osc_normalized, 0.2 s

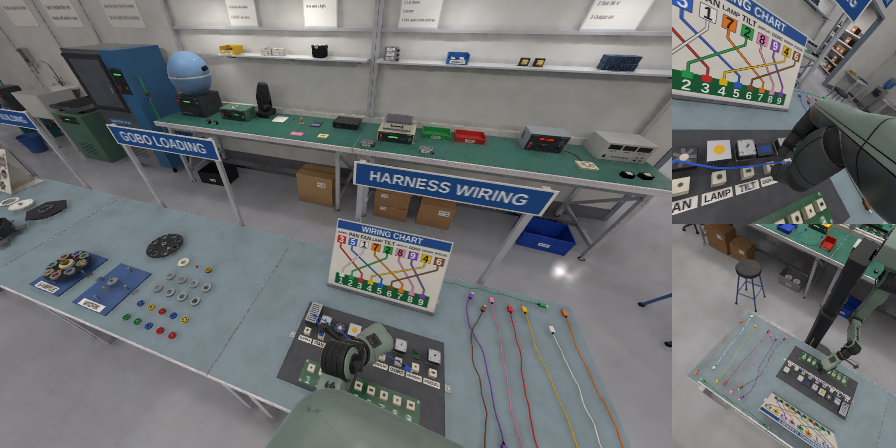R 65 -397 947, 1 -13 -99, -59 -80 10, 5, tips 20 39 148, 21 73 150, 8 53 89, -13 48 80. Base. Head -68 42. Camera 53 -78 1740, 28 -69 -67, -93 -37 0

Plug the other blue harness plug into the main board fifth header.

[0.000, 0.000, 0.000, 0.000, 0.000, 0.000, 0.92, 0.000, 0.000, 0.000, 0.000, 0.000, 0.000, 0.000, 0.000, 0.000, 0.000, 0.000, 0.000, -0.127, 0.000, 0.001, 0.000, 0.000]
